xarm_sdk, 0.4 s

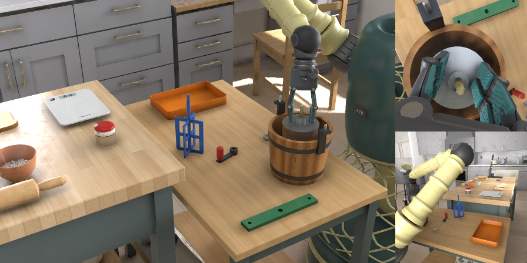R 546 84 207, 19 25 -95, 79 -61 0, 50. Camera 1530 1201 1010, -42 -76 -50, -87 50 -2
arm.set_servo_cartesian([546.4, 84.0, 207.3, 180.0, -18.3, 52.6])
arm.set_gripper_position(378)

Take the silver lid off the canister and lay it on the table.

arm.set_servo_cartesian([546.3, 83.6, 205.0, 180.0, -18.4, 52.6])
arm.set_gripper_position(165)
